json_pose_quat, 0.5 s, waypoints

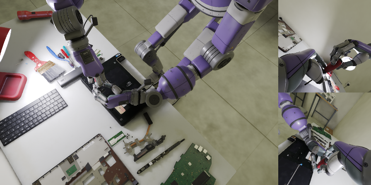R 493 -13 155, 3 2 -100, 11 99 2, 12, tips 17 35 123, 23 64 125, 7 61 124, -10 43 56. L 497 -13 107, 21 -98 -2, -98 -21 -5, 10, tips 15 -30 124, 21 -55 125, 4 -54 125, -10 -35 99. Base. Camera 655 340 788, -35 -30 -89, -76 65 8
{"right": {"position": [0.493, -0.013, 0.155], "rotation": [0.014, 0.055, 0.998, 0.011], "gripper": 0.012, "thumb": [0.017, 0.035, 0.123], "index": [0.023, 0.064, 0.125], "middle": [0.007, 0.061, 0.124], "ring": [-0.010, 0.043, 0.056]}, "left": {"position": [0.497, -0.013, 0.107], "rotation": [0.427, 0.544, -0.461, 0.556], "gripper": 0.010, "thumb": [0.015, -0.030, 0.124], "index": [0.021, -0.055, 0.125], "middle": [0.004, -0.054, 0.125], "ring": [-0.010, -0.035, 0.099]}, "base": [0.000, 0.000, 0.000]}

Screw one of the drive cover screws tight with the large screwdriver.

{"right": {"position": [0.489, -0.011, 0.152], "rotation": [0.003, 0.537, 0.843, 0.018], "gripper": 0.000, "thumb": [0.018, 0.064, 0.110], "index": [0.021, 0.045, 0.117], "middle": [0.005, 0.046, 0.117]}, "left": {"thumb": [0.015, -0.029, 0.124], "middle": [0.004, -0.055, 0.125]}}
